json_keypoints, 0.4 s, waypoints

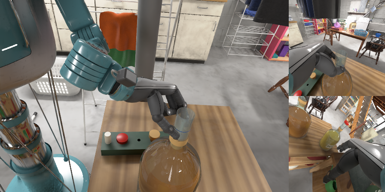R 385 -140 334, 0 0 -100, 100 0 0, 96, tips 15 -12 123, 21 106 124, 4 106 125. L 578 178 315, 70 0 -71, 0 -100 -1, 16, tips 19 -25 124, 15 -68 125, 7 -45 62. Base. Camera 682 -91 622, -46 61 -64, 76 65 7
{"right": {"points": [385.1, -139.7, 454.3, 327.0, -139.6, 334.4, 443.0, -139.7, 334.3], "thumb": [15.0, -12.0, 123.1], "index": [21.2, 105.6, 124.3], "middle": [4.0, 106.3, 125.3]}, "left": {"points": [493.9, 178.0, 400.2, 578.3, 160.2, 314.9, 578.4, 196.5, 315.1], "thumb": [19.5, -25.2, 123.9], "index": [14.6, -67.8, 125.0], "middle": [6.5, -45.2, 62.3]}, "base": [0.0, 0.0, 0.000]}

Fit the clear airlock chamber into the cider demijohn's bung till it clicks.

{"right": {"points": [385.0, -139.7, 454.6, 327.0, -139.7, 334.7, 443.0, -139.8, 334.6]}, "left": {"points": [494.0, 178.3, 402.4, 578.3, 167.6, 316.9, 578.3, 189.1, 317.0], "thumb": [19.6, -58.7, 111.0], "index": [20.9, -35.0, 111.3], "middle": [6.5, -45.2, 62.2]}, "base": [-0.2, -0.1, 0.000]}
